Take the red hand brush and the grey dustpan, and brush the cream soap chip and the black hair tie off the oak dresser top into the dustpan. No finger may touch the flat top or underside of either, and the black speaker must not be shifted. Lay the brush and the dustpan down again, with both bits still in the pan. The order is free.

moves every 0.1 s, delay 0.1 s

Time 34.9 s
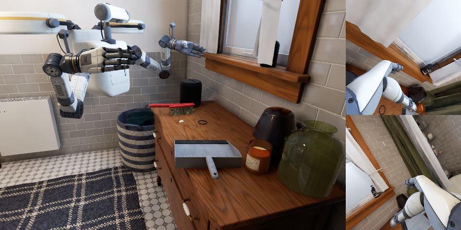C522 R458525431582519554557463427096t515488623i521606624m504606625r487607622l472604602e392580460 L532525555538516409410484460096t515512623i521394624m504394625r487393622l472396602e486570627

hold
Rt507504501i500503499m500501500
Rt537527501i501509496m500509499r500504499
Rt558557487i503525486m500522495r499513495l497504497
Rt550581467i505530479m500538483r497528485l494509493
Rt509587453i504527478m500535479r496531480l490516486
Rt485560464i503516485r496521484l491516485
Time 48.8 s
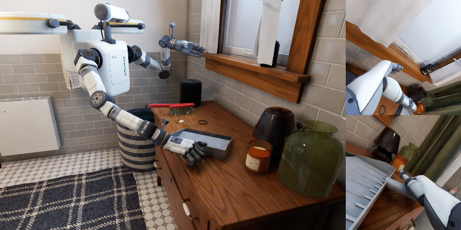C522 R522619419549587494579453462000t564596580i522553593m505555600r488550593l471547580e424573464 L532525555538516409410484460096t515512623i521394624m504394625r487393622l472396602e486570627

Ri499495494m500494493r501495493l501497494
Ri499495493m500495493r501496493l501497494
Ri500496493m500495493r500496493l501497494
Ri500496493m500496493r500497493l501498494
Ri501497493m500496493r500497493l501498494
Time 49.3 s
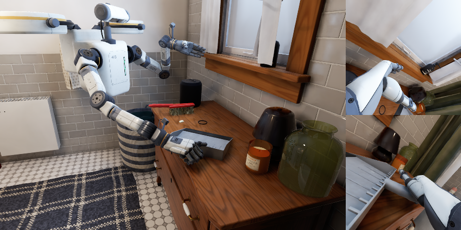C522 R522619419549587494579453462000t564596580i521546583m505546588r489543581l474542570e424573464 L532525555538516409410484460096t515512623i521394624m504394625r487393622l472396602e486570627

Ri501497493m500497492r501498493l501499494
Ri501498493m500497492r501498493l501499494
Ri499498493m500498493r500498493l501499494
Ri498499493m500498493r500499493
Ri498499493m500499493r500499493l501499496
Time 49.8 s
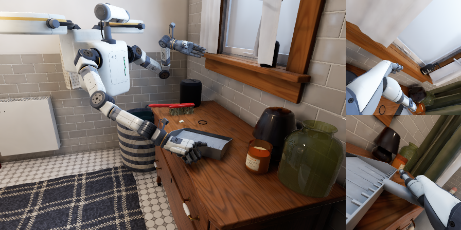C522 R522619419549587494579453462000t564596580i521542575m505541576r490539569l475540560e424574464 L532525555538516409410484460096t515512623i521394624m504394625r487393622l472396602e486570627

Ri498499493m500499493r500500493l501498496
Ri498499493m500499493r500500493
Rm501500493l500498497
R499499500m501500493r500500493l500499497
R496491501
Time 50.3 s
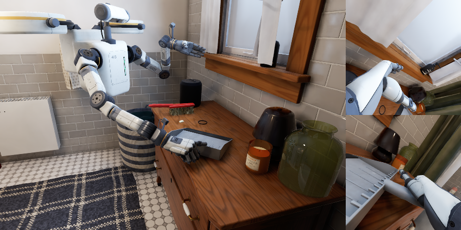C522 R522619419549587494579453461000t564596579i519540572m505539570r490538565l476537555e424574464 L532525555538516409410484460096t515512623i521394624m504394625r487393622l472396602e486570627

R491483504500502500500m500500493l500500499
R483483508500504500500
R474488512501505500500m501500493l500501501
R468490513501507499500m501500493
R463493515501509499500
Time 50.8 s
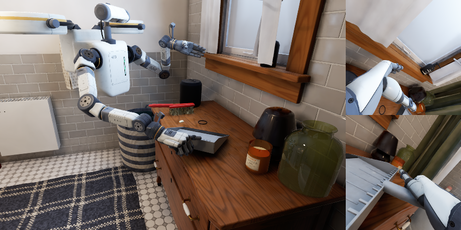C522 R513613422547587490577453457000t565596579i518539571m505538569r490537564l476537554e406580462 L532525555538516409410484460096t515512623i521394624m504394625r487393622l472396602e486570627

R458496516502510499500m501500493
R457497516502510499500
R463497513502508499500
R471499511502506499500
R482499507501504499500
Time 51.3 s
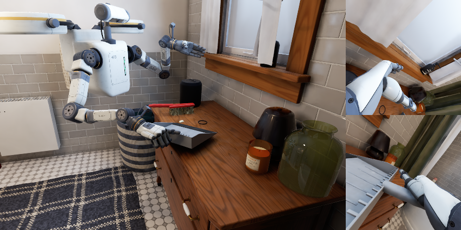C522 R491611430547587482568452445000t565596580i518539571m505537569r490537564l476538555e387590472 L532525555538516409410484460096t515512623i521394624m504394625r487393622l472396602e486570627

hold
R499500501502501500500
hold
R500499500
R500499500502500499500
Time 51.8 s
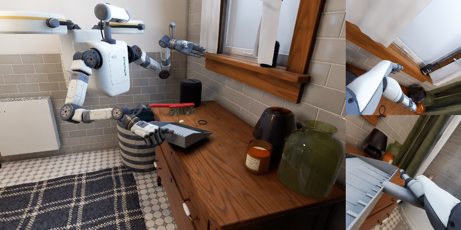C522 R488611431546587481567452442000t565596580i518538571m505537569r490537564l476538555e385591474 L532525555538516409410484460096t515512623i521394624m504394625r487393622l472396602e486570627

L500498500
Re501499503 L500496500e500496500
L500494500e499494500
Re500494504 L500492500e499492500
R500501501e500492503 L500491500e500491500
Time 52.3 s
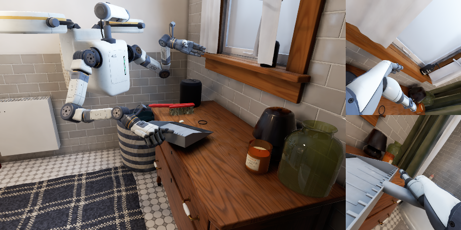C522 R488611431546587482566452442000t565596580i518538571m505537569r490537564l476538555e386589475 L532523555538516409410484460096t515512623i521394624m504394625r487393622l472396602e486567627

Re500491503 L500489500e500489500
R500500500e500489504 L500486500e500486500
Re501487504 L500485500e500485500
Re501486505 L500484500e499484500
Re501484505 L500482501e499482500
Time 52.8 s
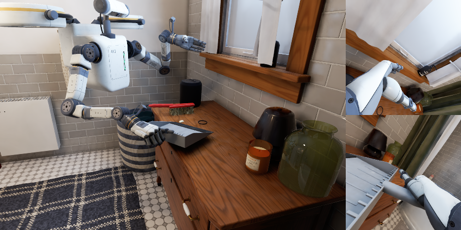C522 R488611431546587482566453442000t565596580i518538571m505537569r490537564l476538555e386583477 L532516555538516409410484460096t515512623i521394624m504394625r487393622l472396602e486559627

Re502483505 L499480500e500481500
Re503482505 L499479500e500480500
Re503482505 L500479500e500479500
R499500500e504483505 L500479500e500479500
Re504482505 L500478500e501478500
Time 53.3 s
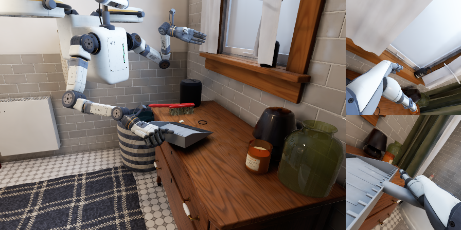C522 R488611431546587482566453442000t565596580i518538571m505537569r490537564l476538555e388574481 L532505555538516409410484460096t515512623i521394624m504394625r487393622l472396602e486548627

Re505481504 L500478500e501478500
Re506481503 L500478500e501478500
Re506481503 L500478500e501478500
Re507481503 L500478501e500478500
R500499500e508481503 L500479501e500480500
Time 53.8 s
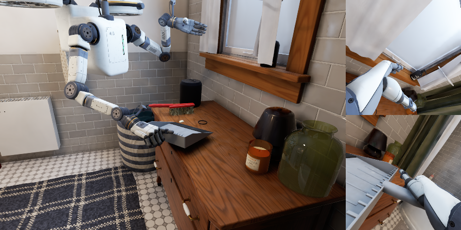C522 R488612431546587482566452442000t565596580i518538571m505537569r490537564l476538555e392564483 L532492555538516409410484460096t515512623i521394624m504394625r487393622l472396602e487536627

Re508480502 L500480500e500480500
Re509480501 L500481500e499481500
Re510480501 L500482500e498482500
Re510480501 L500484500e497484500
Re509482500 L499485500e499485500
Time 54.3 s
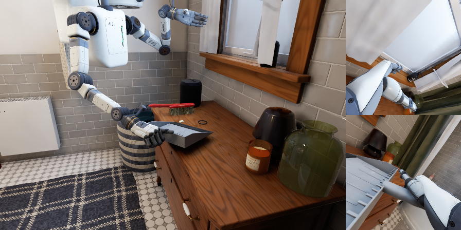C522 R488612431546587482567453442000t565596580i518538571m505537569r490537564l476538555e397553484 L532482555538516409410484460096t515512623i521394624m504394625r487393622l472396602e486525627

R500498500e508485500 L499486500e500487500
Re507488500 L500488500e500489500
R500498500e506489500 L500490500e500490500
Re505491499 L500493500e500493500
L500495500e500495500
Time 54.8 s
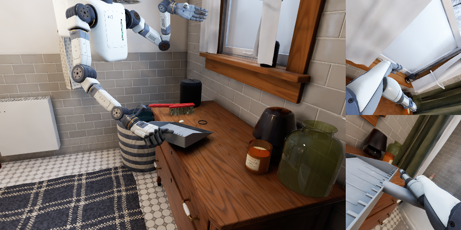C522 R488611431546587482567453442000t565596580i518538571m505537569r490537564l476538555e402547485 L532476555538516409410484460096t515512623i521394624m504394625r487393622l472396602e486520627

L500496500e500497500
hold
hold
hold
hold
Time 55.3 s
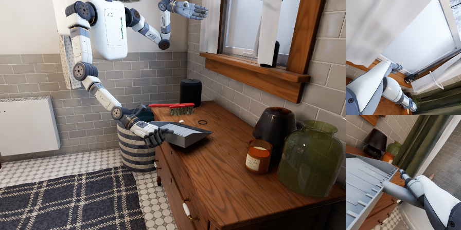C522 R488611431546587482567452442000t565596580i518538571m505537569r490537564l476538555e403546485 L532474555538516409410484460096t515512623i521394624m504394625r487393622l472396602e486519627

Le499497503
Le497490512
Le494482521
Le492479524
Le492477522
Le492477520
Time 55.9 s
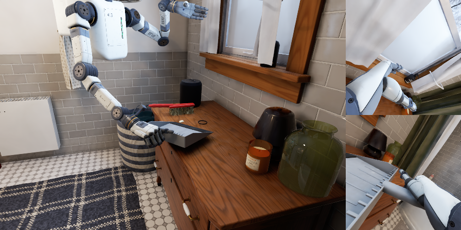C522 R488611431546587482567453442000t565596580i518538571m505537569r490537564l476538555e403546485 L532475555538516409410484460096t515512623i521394624m504394625r487393622l472396602e483510637

Lt500498501i500502501m500502500r500502500l500502501e492478518
L498502494499504499500t500489501i500512501m500512500r500512500l500509505e493489510
L494505484497510498500m500512500r500512500l500508504
L491509473495517498500t500487500i500512500m500512500r500512500l501507503
L489512464494523497500t500488500i500510500m500512500r500512500l501510503
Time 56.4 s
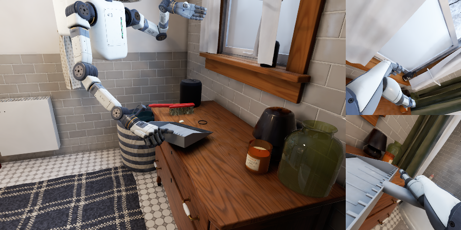C522 R488611431546587482567453442000t565596580i518538571m505537569r490537564l476538555e403546485 L530476550528512405406485470081t515502624i521406625m504405625r488405622l472405607e480508640

R500499500 L487512459491526496500t500494501i500503500m500502500r500507500l500505502
L484510458487527496500t500497500i500501500m500501500r500501500l499502500e502515489
L484506464482525495500t500494500i500502500m500502500r500502500l499500499
L487502472478522496500t501481498i500509500m500507499
L493500481473516498500t500501500i500501500m500501500r500501500
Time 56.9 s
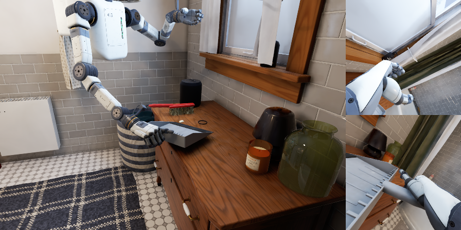C522 R488611431546587482567453442000t565596580i518538571m505537569r490537564l476538555e403546485 L520480529482487402402491519062t515490625i521414626m504413625r488413622l472413609e481517635

L501498490470510500500t500505500i500500499m500501500r500501500
L510502498470503503500i500498499
L518505506470497507500i500501500
L524512510472491510500i500500501m500501500
L529519513476486513500
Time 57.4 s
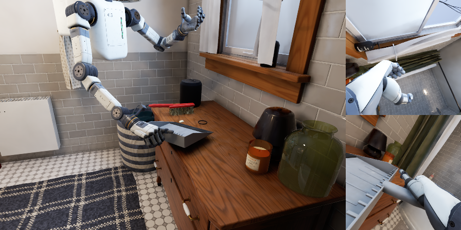C522 R488611431546587482567453442000t565596580i518538571m505537569r490537564l476538555e403546485 L524479528477437425404500529061t515491624i521416625m504415625r488415622l472413609e479530623

L532528515480483517500
L530535515484482518500
L526540513489482519500
L522544511493482520500e458524452
L517546510496483520500e463515461
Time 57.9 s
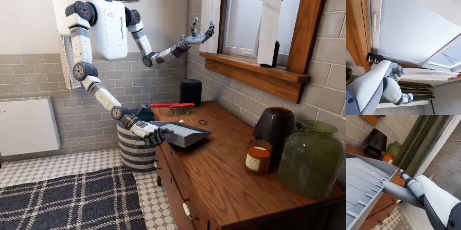C522 R488611431546587482567453442000t565596580i518538571m505537569r490537564l476538555e403546485 L542497536523418448404473499061t515491624i521416626m504415625r488415622l472413609e457549599

L512547509499484520500e473508473
L507548507501485521500e482503488
L503549505503487521500e492501500
L499551505505487521500e498500507
L496548505507488521500e504499509
